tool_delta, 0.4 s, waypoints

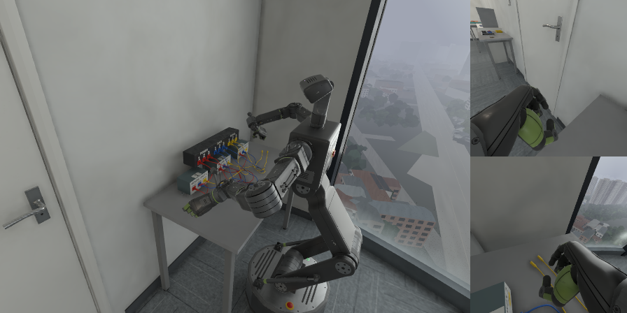R 207 697 1659, -14 88 45, 95 0 30, 11, tips 18 28 106, 18 66 108, 6 43 75, -10 41 66, -22 39 60. L -157 712 858, -41 77 50, 77 0 63, 11, tips 17 -29 107, 18 -66 108, 7 -43 74, -10 -41 66, -21 -39 60. Base. Camera 1609, 2 46 89, 100 -5 0

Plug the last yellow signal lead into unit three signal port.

R540548525486494530499t500500500i500499500m500500499r500500500l501500500 L500500500t500500500i499500500m500500500r500500500l500500500 B500500500
